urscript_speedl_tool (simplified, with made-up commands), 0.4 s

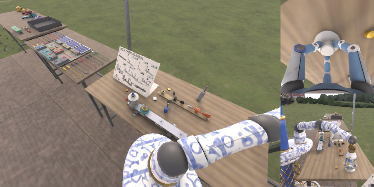R 722 725 277, -1 100 0, -100 -1 -1, 32, tips 0 -24 146, 21 12 146, -20 12 146. Base. Head -14 50. Camera 756, 0 77 64, 100 0 0

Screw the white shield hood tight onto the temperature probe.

speedl(in_tool([-0.016, 0.050, -0.107, 0.00, 0.00, -0.11]), a=5)
rq_move(226)
set_thumb([0.000, 0.001, 0.001])
set_index([-0.001, 0.001, 0.001])
set_middle([-0.001, -0.002, 0.000])
set_base([0.000, 0.000, 0.000])
set_head([0.00, 0.00])
